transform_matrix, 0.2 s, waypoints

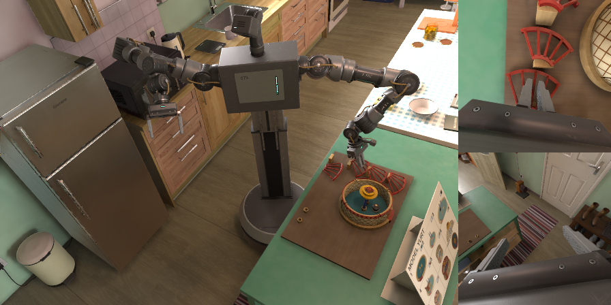R 442 -385 535, 76 15 -64, 36 -91 21, 110. L 214 460 55, 20 26 -94, 78 -62 0, 12. Base. Camera 1461 110 1437, -69 -17 -70, -9 98 -15
right matrix: 0.549 0.357 0.756 0.442 0.386 -0.910 0.150 -0.385 0.742 0.209 -0.637 0.535; gripper: 0.110
left matrix: 0.589 0.782 0.203 0.214 0.737 -0.623 0.262 0.460 0.332 -0.005 -0.943 0.055; gripper: 0.012
base: 0.000 0.000 0.000

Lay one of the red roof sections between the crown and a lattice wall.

right matrix: 0.550 0.358 0.755 0.445 0.388 -0.910 0.149 -0.383 0.740 0.211 -0.639 0.534
left matrix: 0.588 0.783 0.203 0.216 0.738 -0.622 0.261 0.460 0.330 -0.004 -0.944 0.065; gripper: 0.000
